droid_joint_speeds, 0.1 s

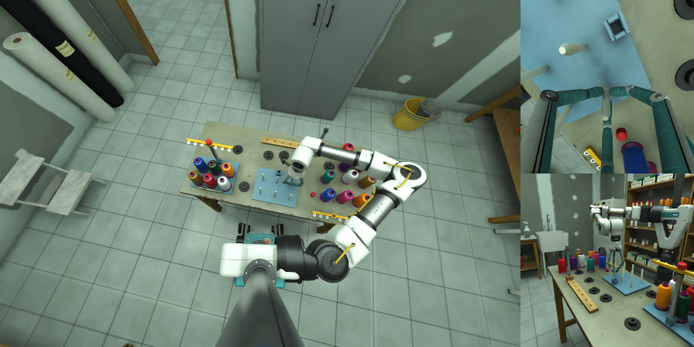R joints 100 52 -109 118 -92 78 -48, 400 -170 61, -3 -2 -100, 39 -92 1, 11, tips 0 -13 199, 9 5 199, -11 7 199. Torso joints 333. Base. Camera 76 -6 1032, 36 2 -93, 3 -100 0

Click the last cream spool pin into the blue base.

[0.31, 0.04, 0.07, 0.05, 0.31, 0.20, -0.04, 0.90, 0.000, -0.012, 0.000, 0.012, 0.008, 0.000, 0.000, 0.000, 0.000, 0.008, 0.000, 0.000, 0.00]
